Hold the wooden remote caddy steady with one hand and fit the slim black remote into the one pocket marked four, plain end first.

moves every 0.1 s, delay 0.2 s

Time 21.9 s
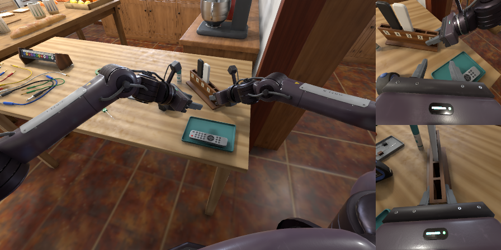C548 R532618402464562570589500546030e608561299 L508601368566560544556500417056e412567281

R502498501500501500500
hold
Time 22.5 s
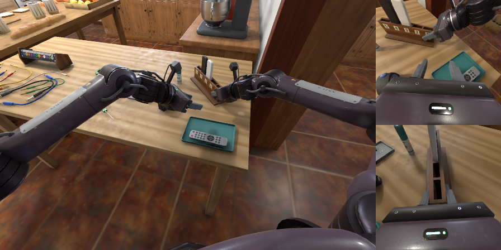C548 R533618406466561571590500543030e607561300 L508601368566560544555500417056e412567281

R500498499500500500500
hold
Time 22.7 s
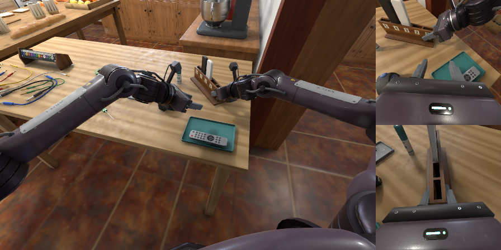C548 R533618406467561571591500542032e607561300 L508601368566560544555500417056e412567281

hold
hold
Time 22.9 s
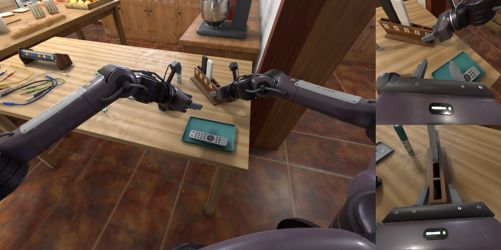C548 R533618406466561571591500542060e607561300 L508601368566560544555500417056e412567281

hold
R501496495
R503490490
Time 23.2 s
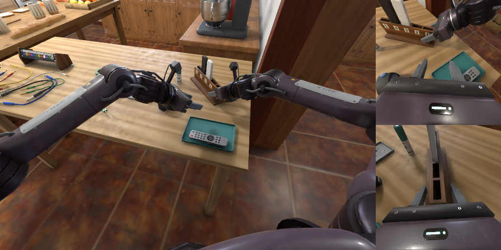C548 R533618406467561571591500542060e607561300 L508601368566560544555500417056e412567281

R507481483
R511473476
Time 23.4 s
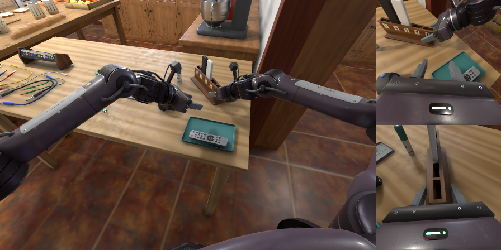C548 R534617405466562571591500542060e608560299 L508601368566560544555500417056e412567281

R513468471
R514466469
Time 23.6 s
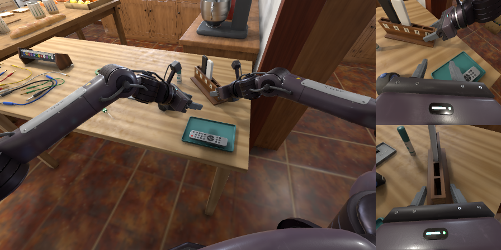C548 R535614402467561571591500542060e610559297 L508601368566560544555500417056e412567281

R514466468
R513466469
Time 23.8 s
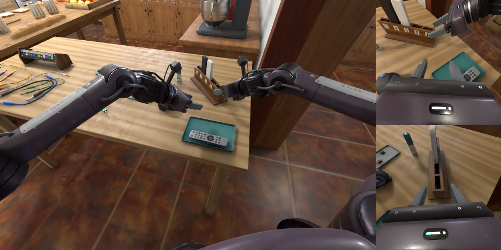C548 R539606394467561572591500542060e616556289 L508601368566560544555500417056e412567281

R511471474
R508478479
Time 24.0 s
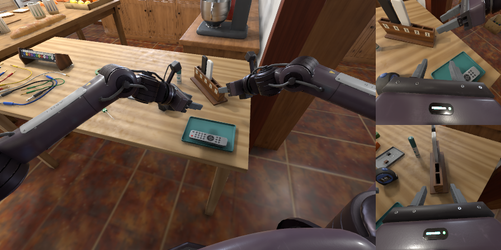C548 R542598388467561572591500542060e619554283 L508601368566560544555500417056e412567281

R505486487
R502493494
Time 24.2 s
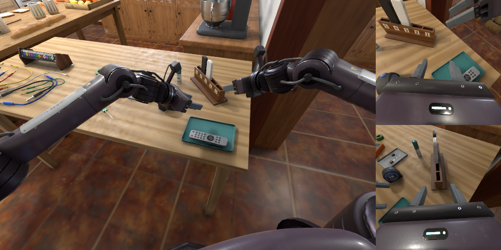C548 R544594384467561572591500542060e620553280 L508601368566560544555500417056e412567282

hold
hold
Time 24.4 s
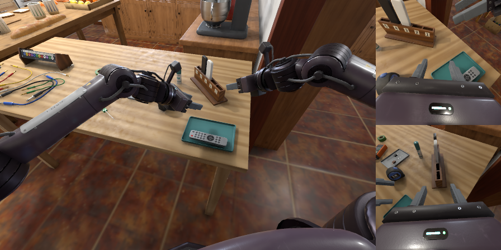C548 R545590381467561572591500542060e621552278 L508601368566560544555500417056e412567282

hold
hold
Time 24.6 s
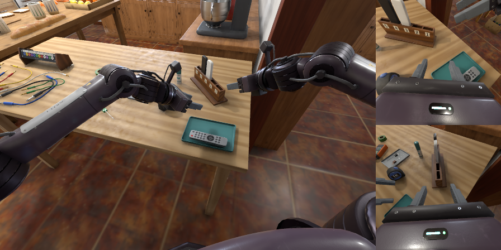C548 R545590380467561571591500542060e621552277 L508601368566560544555500417056e412567282

hold
hold
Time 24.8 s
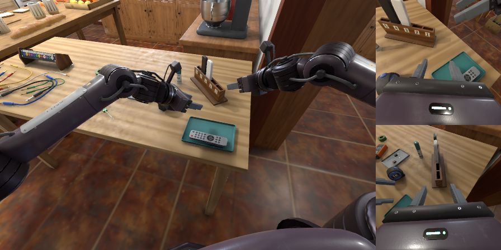C548 R545590380467562571591500542060e621552277 L508601368566560544555500417056e412567281

hold
hold
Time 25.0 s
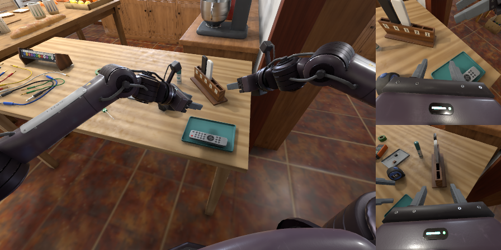C548 R545590380467562571591500542060e621552277 L508601368566560544555500417056e412567282

hold
hold
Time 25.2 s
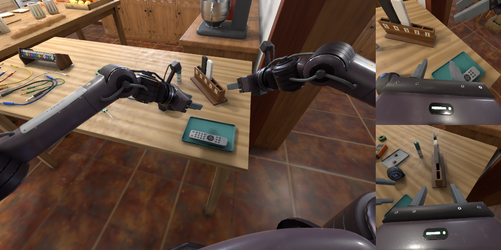C548 R545590380467562571591500542060e621552277 L508601368566560544555500417056e412567281

done
